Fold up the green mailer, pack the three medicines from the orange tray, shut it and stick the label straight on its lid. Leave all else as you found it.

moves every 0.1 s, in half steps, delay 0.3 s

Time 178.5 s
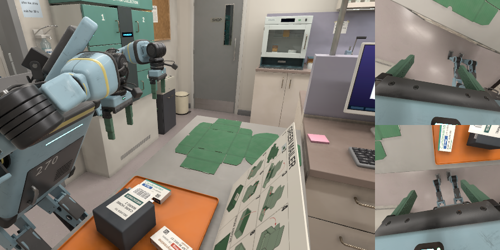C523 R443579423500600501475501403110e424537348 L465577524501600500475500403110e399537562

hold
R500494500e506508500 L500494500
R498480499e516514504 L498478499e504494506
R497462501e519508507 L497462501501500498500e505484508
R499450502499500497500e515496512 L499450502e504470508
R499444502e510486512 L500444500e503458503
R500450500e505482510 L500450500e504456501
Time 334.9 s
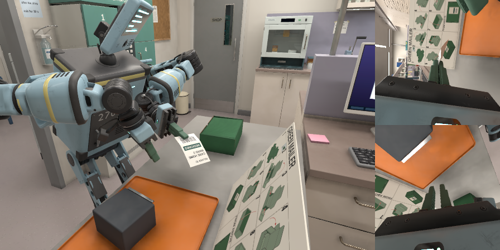C523 R476589393532593518446502584013e380537374 L499581409568531433478595521000e503535504

hold
hold
L503502499
R499500497
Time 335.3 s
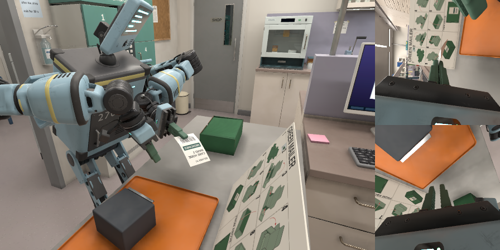C523 R476589393533593518446502584013e381537375 L498581409568531433478595521000e503535504

R499500497
hold
hold
B500499502
B499499511
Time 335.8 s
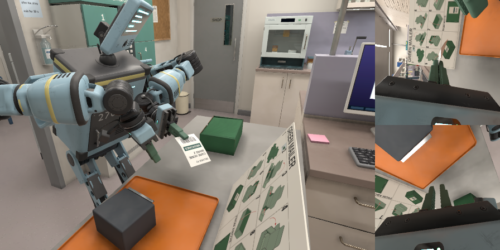C523 R476589393533593518446502584013e381537374 L499581408568531433478595521000e503536504

B498500524
B497501538
B496501549
B495501559
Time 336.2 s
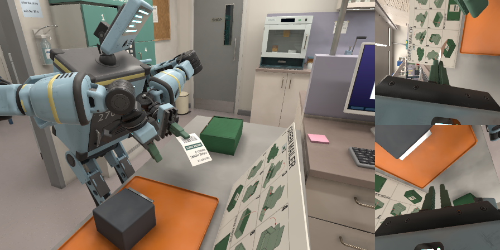C523 R478589395532593519444502583013e382537374 L501581410569531435478595521000e503535505

B494500567
B494500573
B494501576
B494501577
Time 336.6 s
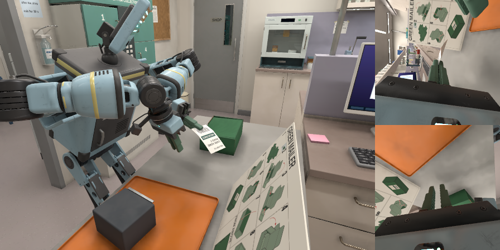C523 R494589411529593524432502573013e400537375 L514581430579531446475595517000e501536522

B493501574
B494500569
B495500562
B496500553
